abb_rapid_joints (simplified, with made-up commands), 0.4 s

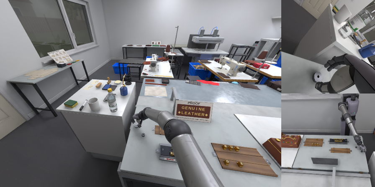R joints 97 -4 22 45 12 -27 -58, 646 32 36, 0 0 -100, 66 76 0, 40, tips 13 13 105, 20 66 105, 5 66 105, -8 34 56. Torso joints 810. Base. Camera 140 -1 671, 82 0 -57, 0 -100 0
MoveAbsJ [96.7,-3.5,21.6,44.9,12.3,-26.7,-57.6], v10, fine, tool0;
g_MoveTo 39.7;
Set_thumb [12.6,13.4,104.6];
Set_index [19.8,65.7,105.3];
Set_middle [5.4,65.6,105.3];
Set_ring [-8.2,33.9,55.8];
Set_torso [809.9];
Set_base [0.0,0.0,0.0];

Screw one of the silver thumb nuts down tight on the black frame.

MoveAbsJ [93.2,-4.1,21.7,41.3,12.1,-26.9,-58.2], v40, fine, tool0;
g_MoveTo 29.5;
Set_thumb [12.6,18.4,104.6];
Set_index [19.8,60.7,105.3];
Set_middle [5.4,60.6,105.3];
Set_ring [-8.2,33.9,56.0];
Set_base [0.0,-0.2,0.0];
